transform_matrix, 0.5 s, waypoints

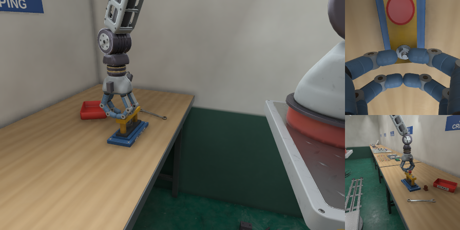R 703 -233 100, 0 0 -100, -100 7 0, 12, tips 17 -13 131, 18 14 132, -18 8 130, -18 -7 130. Base. Camera 369 401 416, 21 -89 -40, -97 -24 4
matrix: -0.067 -0.998 -0.003 0.703 -0.998 0.067 -0.004 -0.233 0.005 0.003 -1.000 0.100; gripper: 0.012; thumb: 0.017 -0.013 0.131; index: 0.018 0.014 0.132; middle: -0.018 0.008 0.130; ring: -0.018 -0.007 0.130
base: 0.000 0.000 0.000

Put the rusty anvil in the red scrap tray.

matrix: 0.744 -0.668 -0.003 0.723 -0.668 -0.744 -0.006 -0.285 0.002 0.007 -1.000 0.156; gripper: 0.041; thumb: 0.018 -0.029 0.132; index: 0.018 0.029 0.131; middle: -0.018 0.028 0.131; ring: -0.018 -0.027 0.131
